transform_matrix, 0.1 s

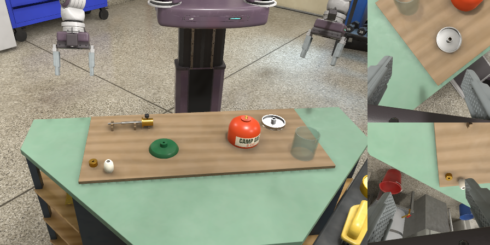R 371 -500 236, 42 -4 -90, -4 100 -7, 94. L 372 314 264, 30 -30 -91, -73 -69 -1, 94. Base. Camera 1385 -281 711, -82 11 -56, 12 99 3
right matrix: -0.904 -0.041 0.425 0.371 -0.066 0.997 -0.044 -0.500 -0.422 -0.068 -0.904 0.236; gripper: 0.094
left matrix: 0.617 -0.728 0.299 0.372 -0.663 -0.685 -0.301 0.314 0.424 -0.012 -0.905 0.264; gripper: 0.094
base: 0.000 0.000 0.000

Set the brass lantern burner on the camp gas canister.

right matrix: -0.756 -0.543 0.364 0.393 -0.526 0.836 0.155 -0.445 -0.389 -0.074 -0.918 0.206
left matrix: 0.616 -0.728 0.299 0.372 -0.663 -0.685 -0.302 0.314 0.425 -0.012 -0.905 0.264
